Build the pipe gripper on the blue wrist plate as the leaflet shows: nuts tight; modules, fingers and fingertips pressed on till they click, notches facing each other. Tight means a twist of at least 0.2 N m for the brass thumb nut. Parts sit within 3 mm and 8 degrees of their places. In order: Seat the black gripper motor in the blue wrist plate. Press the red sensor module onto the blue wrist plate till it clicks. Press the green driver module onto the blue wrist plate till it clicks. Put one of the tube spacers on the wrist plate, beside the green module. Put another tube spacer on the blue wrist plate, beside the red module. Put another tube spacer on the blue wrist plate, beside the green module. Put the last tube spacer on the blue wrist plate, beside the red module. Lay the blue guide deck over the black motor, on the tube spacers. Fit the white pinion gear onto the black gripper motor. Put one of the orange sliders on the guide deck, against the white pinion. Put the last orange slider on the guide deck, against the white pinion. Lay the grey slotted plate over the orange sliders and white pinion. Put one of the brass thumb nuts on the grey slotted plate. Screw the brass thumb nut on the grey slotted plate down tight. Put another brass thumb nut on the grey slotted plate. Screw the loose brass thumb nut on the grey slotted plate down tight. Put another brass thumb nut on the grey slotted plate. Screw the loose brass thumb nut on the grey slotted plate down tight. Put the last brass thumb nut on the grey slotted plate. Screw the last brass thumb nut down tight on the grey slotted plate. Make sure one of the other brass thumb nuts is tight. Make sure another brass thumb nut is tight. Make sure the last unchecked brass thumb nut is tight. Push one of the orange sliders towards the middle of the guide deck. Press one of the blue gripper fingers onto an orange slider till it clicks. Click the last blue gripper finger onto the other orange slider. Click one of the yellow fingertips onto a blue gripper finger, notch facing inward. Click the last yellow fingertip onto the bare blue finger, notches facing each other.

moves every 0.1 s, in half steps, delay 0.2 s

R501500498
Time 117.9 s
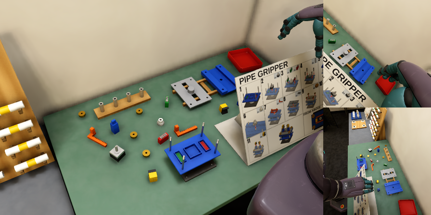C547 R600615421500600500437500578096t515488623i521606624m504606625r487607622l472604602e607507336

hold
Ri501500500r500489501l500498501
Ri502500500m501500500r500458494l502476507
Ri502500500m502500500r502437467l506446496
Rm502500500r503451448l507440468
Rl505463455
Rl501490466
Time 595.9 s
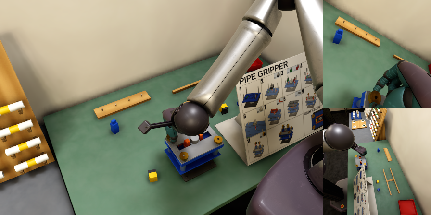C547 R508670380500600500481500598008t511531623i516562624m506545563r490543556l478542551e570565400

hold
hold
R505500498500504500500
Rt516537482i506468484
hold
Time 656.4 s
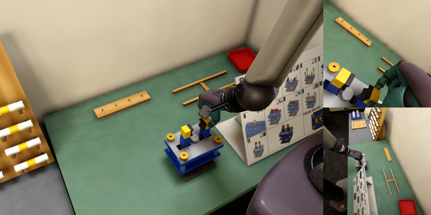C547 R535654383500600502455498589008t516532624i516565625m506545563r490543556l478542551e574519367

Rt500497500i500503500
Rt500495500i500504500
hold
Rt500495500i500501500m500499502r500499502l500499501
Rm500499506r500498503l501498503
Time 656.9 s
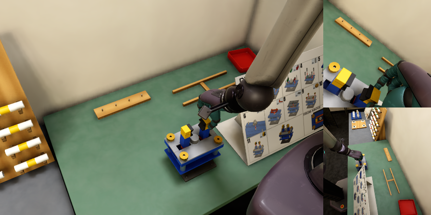C547 R535655382500600502455498589014t516528624i516569625m506545563r490543556l478542551e574519367

R503496499t499498500i499500500m500498507r501497504l501498506
R503486499t499499500m500500506r500499506l500499504
R504472495t499494500i499506500m500500505l500500502
R508456488t500485500i500514500m500501503r500500504l500500502
R512442477m500500502
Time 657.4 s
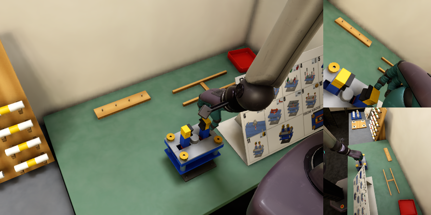C547 R535654383500600502455498589018t515524624i515570625m506543571r490540562l478540557e574519367

R521432463i500508500m500500501r500500502
R527426451t500497500m500500501l501500501
R527432451r500500501
R521444457
R515466472l500499501
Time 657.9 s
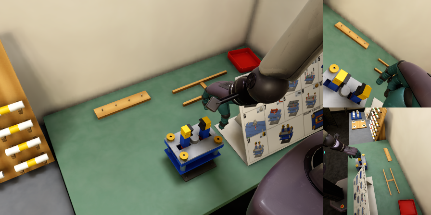C547 R538642377500600502455498589040t515509624i515584625m506543574r490541566l478540559e579508348

hold
R504494495
hold
hold
hold
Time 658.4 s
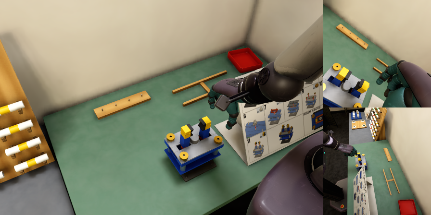C547 R540636372500600502455498589040t515509624i515584625m506543574r490540566l478539560e583504330

hold
hold
hold
hold
hold
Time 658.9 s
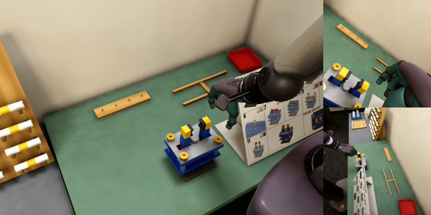C547 R540636372500600502455498589040t515509624i515584625m506543574r490540566l478539560e583504329

hold
hold
hold
hold
hold
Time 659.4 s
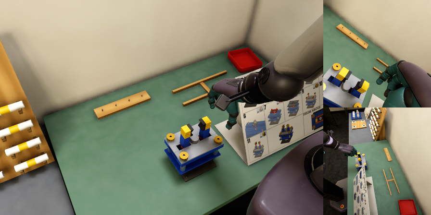C547 R540636372500600502455498589040t515509624i515584625m506543574r490540566l478539560e583504329

done
